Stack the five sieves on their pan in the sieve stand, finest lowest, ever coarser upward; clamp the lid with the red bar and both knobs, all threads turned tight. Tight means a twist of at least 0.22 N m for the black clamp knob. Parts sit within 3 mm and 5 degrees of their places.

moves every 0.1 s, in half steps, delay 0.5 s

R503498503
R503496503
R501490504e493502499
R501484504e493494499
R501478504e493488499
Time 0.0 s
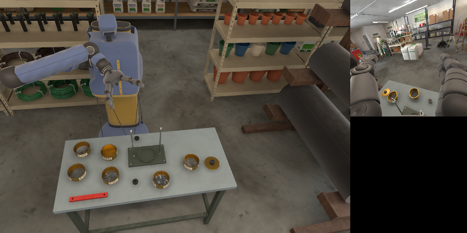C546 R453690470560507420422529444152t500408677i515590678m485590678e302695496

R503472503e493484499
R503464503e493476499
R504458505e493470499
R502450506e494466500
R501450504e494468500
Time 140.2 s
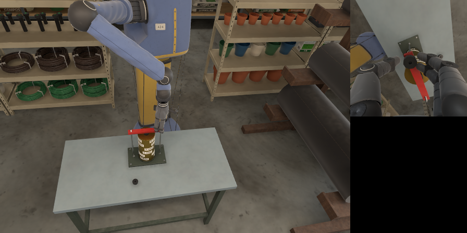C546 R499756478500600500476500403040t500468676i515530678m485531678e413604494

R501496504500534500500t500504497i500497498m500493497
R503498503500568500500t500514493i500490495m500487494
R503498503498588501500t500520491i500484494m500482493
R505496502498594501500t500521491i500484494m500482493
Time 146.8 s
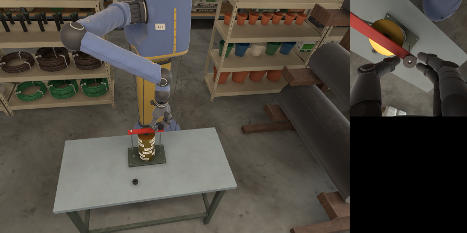C546 R498756477500600500561500579041t500468677i515531678m485531678e400626491

R504496505500404500500e509484501
R503496503499402498500e510478503
R503496503499402498500
R502498506500404500500e512480502
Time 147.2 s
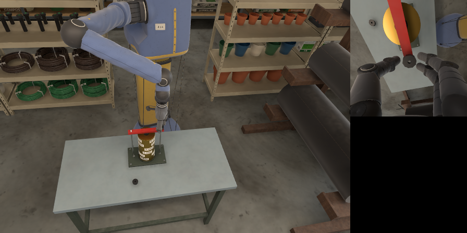C546 R498756476500600500493500600041t500468677i515531678m485531678e403621491

R503496507500404500500
R505496507500404500500
R502498506500404500500e512480504
R501496504500434500500
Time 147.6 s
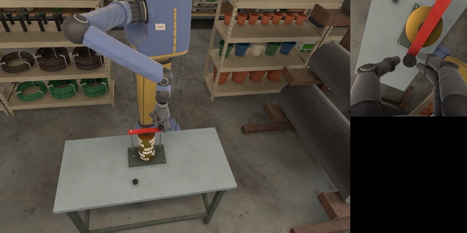C546 R499756476500600500427500568041t500468677i515531678m485531678e405617492

R501496504500474500500
hold
hold
hold
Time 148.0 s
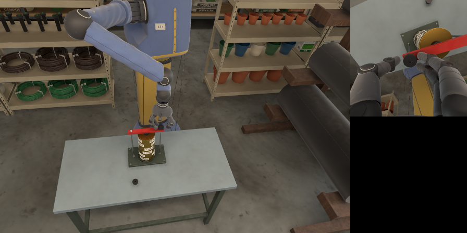C546 R499756477500600500400500501041t500468677i515531678m485531678e409611493

hold
hold
R503498503
hold
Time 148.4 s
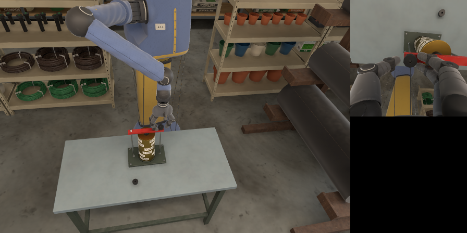C546 R499756477500600500402500480041t500468677i515531678m485531678e409610493

hold
R501498504t500502500i500498500m500497500e492512497
Rt500510500i500490500m500489500e490522496
R499498503500504500500t500512500i500488500m500487500e485526495
R499498503500506500500t500512500i500492500m500487500e485528495
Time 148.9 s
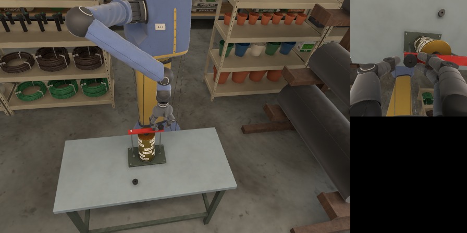C546 R499756477500600500402500481041t500468677i515531678m485531678e410610493

R503496503500508500500t500500499i500499499m500498498e485528495
R503498503500516500500t500509495i500493496m500492495e481536495
R503500503500544500500t500518491i500485494m500485493e478544494
R503496501498574501500t500522490i500482493m500481493
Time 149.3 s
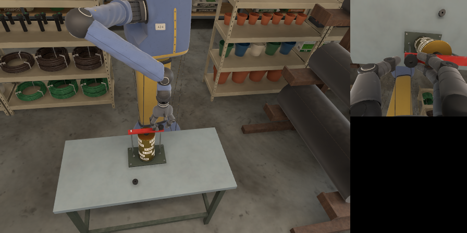C546 R499756477500600500402500481031t500473677i515527678m485526679e408613492

R501494502498590501500t500522491i500480494m500480493
R501494502500592500500i500481494
R501494502500594500500e487524499
R501496502498594501500
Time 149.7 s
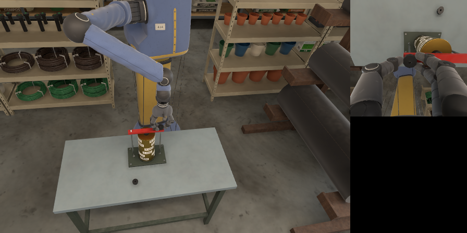C546 R499756477500600501400500493025t500477676i515525678m485524678e404620491

R501494504498594501500e496510500
R501494504500592500500e498500501
R501494504500588500500
R500494504500588500500
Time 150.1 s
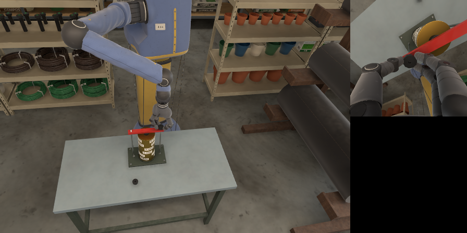C546 R499756476500600501417500556023t500478675i515523678m485523678e401626491

R500494504500592500500e489518500
R500494504500592500500
R500494506498594501500
R500494506500594500500e496520500
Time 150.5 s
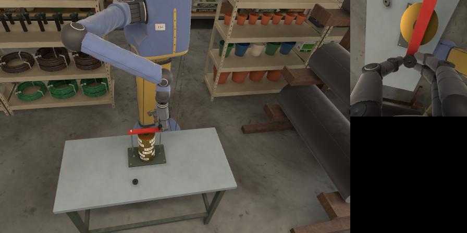C546 R499756476500600500474500596023t500477676i515523678m485522678e400627491

R500494506500594500500
R500494506500594500500
R502494506500594500500e496516500
R502494506500594500500
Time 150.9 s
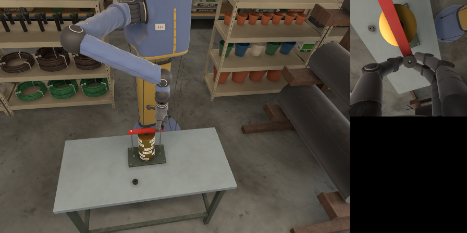C546 R498756476500600500542500591023t500477676i515523678m485522678e398632490

R502494506500588500500e498504501
R502494506500578500500e507482501
R502494506500568500500
R502494506500564500500e500506500
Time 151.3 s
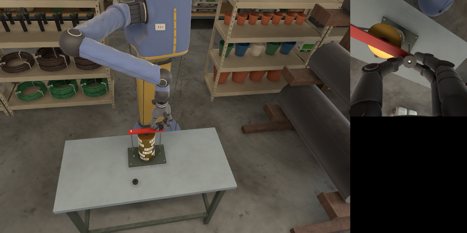C546 R498756477500600500591500541023t500477676i515522678m485522678e397635490

R502494506500564500500e504494500
R504494505500564500500
R504494505500554500500
R502494506500530500500
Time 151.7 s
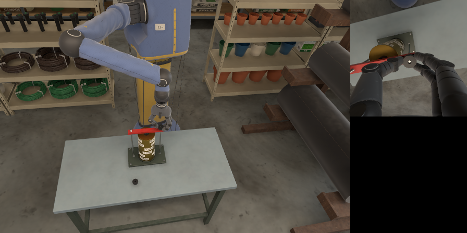C546 R498756477500600500598500479023t500477676i515522678m485522678e397633490

hold
hold
Rt500520492i500486495m500484495
R501492504t500508497i500494498m500493498
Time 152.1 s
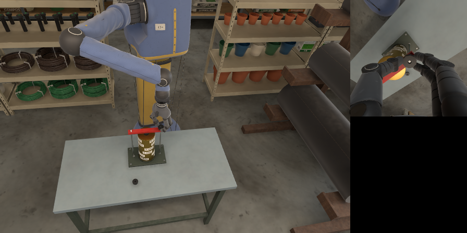C546 R498756478500600500577500437023t500477676i515522678m485522678e397634490

R501490504t500499500i500501500m500501500
R501488504t500498500i500502500m500502500
R498474501500498500500t500497500i500503500m500502500e495482504
R491464495500490500500t500497500i500503500m500503500e497464508
R475462482500474500500t500490500i500510500m500510500e479466513
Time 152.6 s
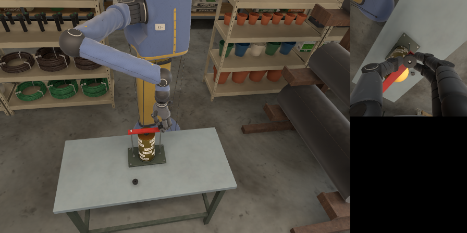C546 R498756478500600500573500431024t500476676i515523678m485523678e397634490

R461466466500456500500t500483500i500517500m500518500e465476516
R447478452500440500500t500485500e464484517
R442490446500430500500e465490516
R441500444500426500500i500504500e465496514
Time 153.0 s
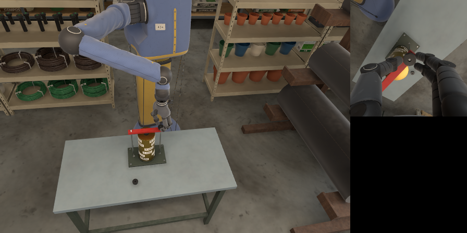C546 R497752477500600500575500434031t500473676i515526678m485526678e397629491

R442510446498426501500e470500512
R442516446498426501500t500499500e476502510
R447524448498426501500e485504506
R449530449498424501500
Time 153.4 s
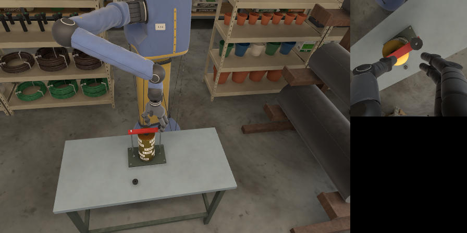C546 R486747467501600501596500471063t500457676i515542678m485542679e388624495

R454542450500422500500
R460554447500422500500
R468568448497424499500e512540487
R478578451497426499500e511562485
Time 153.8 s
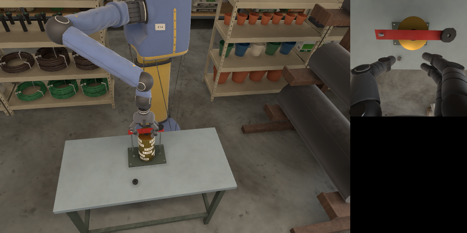C546 R474752454500600501596500527066t500455676i515543678m485544678e383624498

R487588456497432499500e512586482
R494590459497436499500e522582480
R500590461496442500500
R505592464496446500500
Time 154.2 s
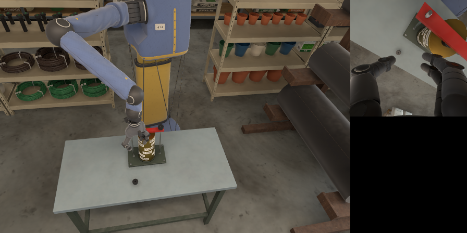C546 R464764442500600501565499576066t500455676i515543678m485544678e384629496

R506586467497452499500
R510578470497458499500e542568486
R508572477497464499500e538566487
R504564483497472499500
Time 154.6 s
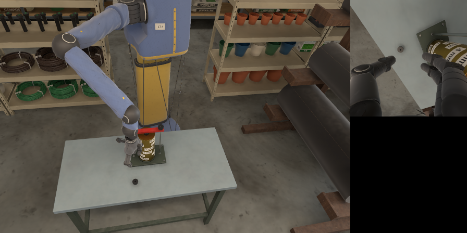C546 R462784431500600501521499598066t500455676i515543678m485544678e390643492

R506550487496480500500
R505540491496488500500
R504532499498494501500
R504522500500496500500
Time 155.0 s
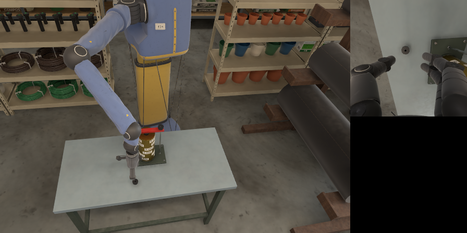C546 R463803424500600502487498599066t500455676i515543678m485544678e399655489

R503510503
hold
hold
hold
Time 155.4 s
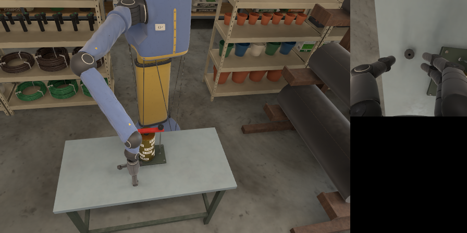C546 R464813421500600501477499597066t500455676i515543678m485544678e404661487

R501496502
hold
hold
hold
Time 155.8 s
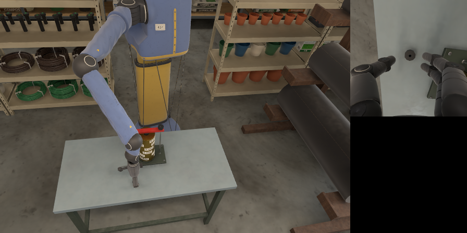C546 R464815421500600501475499597066t500455676i515543678m485544678e405663487

hold
hold
R499496503
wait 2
R501498504t500501500i500499500m500499500
R501510504t500509500i500491500m500490500
R501522504t500512500i500488500m500488500e508534503
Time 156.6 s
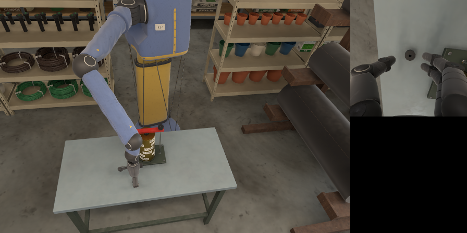C546 R464815421500600501476499597066t500455676i515543678m485544678e405663487

R500532506t500512500i500488500m500487500e506548504
R499534507t500512500i500488500m500487500e510546503
R501530504t500512500i500488500m500487500
R501522504t500512500i500488500m500487500
R501514502t500502500i500499500m500498499
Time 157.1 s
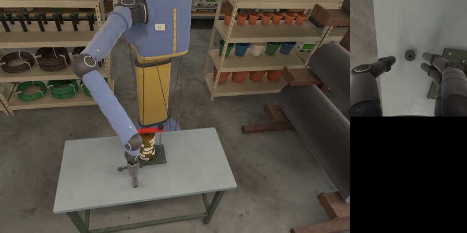C546 R464817421500600501476499597057t500460677i515539678m485539679e405665487

R501508504t500508497i500494498m500493497
Rt500517492i500487494m500487494
R501500504t500524489i500482493m500482493
hold
